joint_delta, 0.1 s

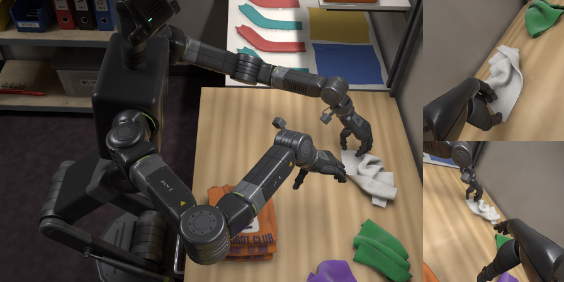R joints 102 55 -91 110 77 -62 34, 515 -190 981, 0 0 -100, 91 42 0, 96, tips 15 -12 123, 21 106 124, 4 106 125, -13 108 121, -28 104 102. L joints 67 10 -48 55 45 -63 1, 680 60 828, 0 0 -100, -87 49 0, 30, tips 15 -24 124, 21 -69 126, 4 -70 126, -13 -70 122, -28 -72 109. Torso joints 249. Base. Camera 277 -1011 2009, -3 68 -74, 100 5 0

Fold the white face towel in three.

Rt501499499i500500500m500500500r500500500l500501500 L499499500500500500499499t500500500i500501500m500501500r500500500l500500500 B500500500
